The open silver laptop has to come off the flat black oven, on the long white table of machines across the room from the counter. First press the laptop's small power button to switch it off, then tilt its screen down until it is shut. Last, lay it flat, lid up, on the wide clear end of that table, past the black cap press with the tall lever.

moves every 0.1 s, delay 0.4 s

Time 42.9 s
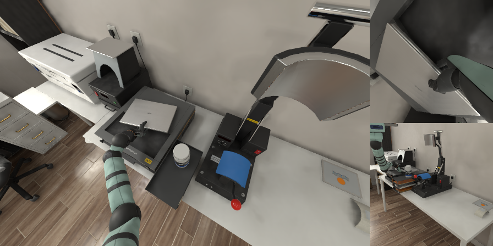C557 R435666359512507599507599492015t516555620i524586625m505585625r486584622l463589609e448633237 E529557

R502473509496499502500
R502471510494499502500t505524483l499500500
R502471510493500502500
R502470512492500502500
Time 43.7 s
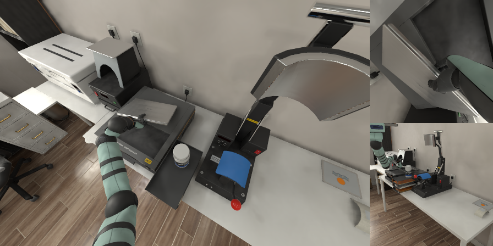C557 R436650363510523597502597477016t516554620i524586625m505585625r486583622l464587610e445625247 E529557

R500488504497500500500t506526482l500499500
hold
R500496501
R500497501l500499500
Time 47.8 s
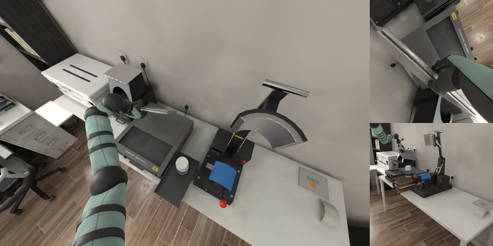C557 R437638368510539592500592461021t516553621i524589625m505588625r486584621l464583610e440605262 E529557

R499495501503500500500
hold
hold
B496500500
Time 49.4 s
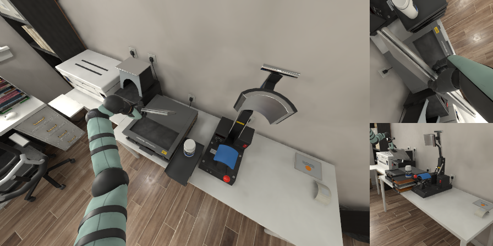C557 R437640368510539592500592461021t516553621i524590625m505588625r486585621l464583610e441607261 E529557

B501496499
B503491499
B503486498
B503480497
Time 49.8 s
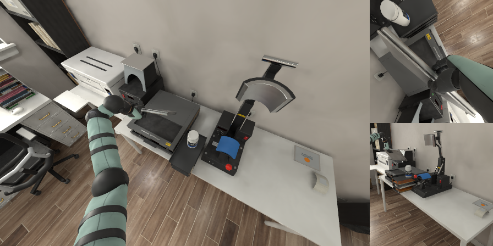C557 R437640367510539592499592461021t516553621i524590625m505588625r486585621l464583610e441606262 E529557

Rt506530479i497472497 B503475496
B504470495
B505466494
B506461494
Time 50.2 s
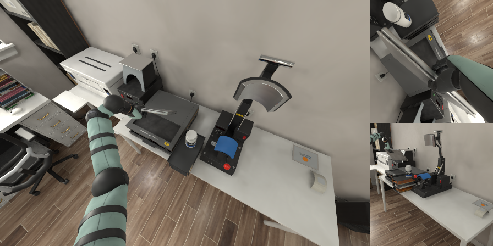C557 R437639368510538592499592461021t516553621i524590625m505588625r486585621l464583610e441606262 E529557

B506457493
B507453493
B508449492
B509445491
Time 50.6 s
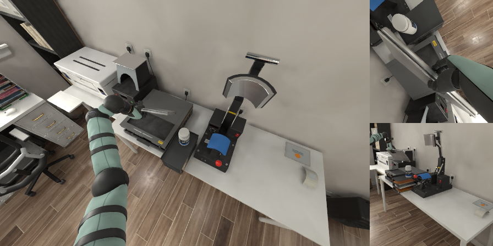C557 R437639368510538592499592461021t516553621i524590625m505588625r486585621l464583610e441606262 E529557

B509441491
B509438490
B510436490
B510434489
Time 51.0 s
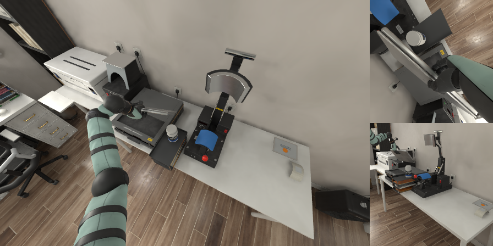C557 R437639368510538592499592461021t516553621i524590625m505588625r486585621l464583610e441606262 E529557

B510432489
B511430489
B511429489
B511428489
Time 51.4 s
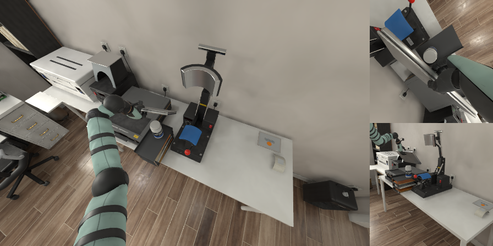C557 R437639368510538592500592461021t516553621i524590625m505588625r486585621l464583610e441606262 E529557

B511427488
B511427488
B511427488
B511428489
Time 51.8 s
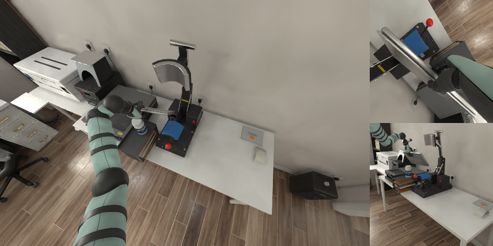C557 R437639368510538592500592461021t516553621i524590625m505588625r486585621l464583610e441606262 E529557

Rt506530478i497471497 B511429489
B510431489
B510432489
B510434490
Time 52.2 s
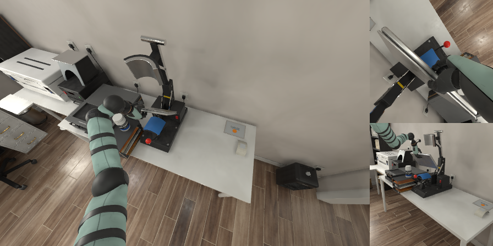C557 R437639368510538592500592461021t516553621i524590625m505588625r486585621l464583610e441606262 E529557

B510437490
B509440490
B509443491
B508446492
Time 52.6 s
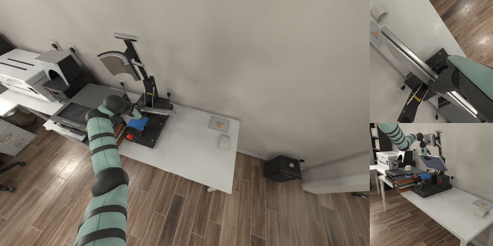C557 R437639368510538592500592461021t516553621i524590625m505588625r486585621l464583610e441606262 E529557

B508450492
B507454492
B506458493
B506463494
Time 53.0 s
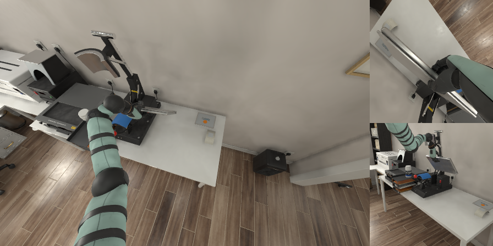C557 R437639368510538592500592461021t516553621i524590625m505588625r486585621l464583610e441606262 E529557

Rt507531477 B505467495
B504472496
B504477496
B503483497
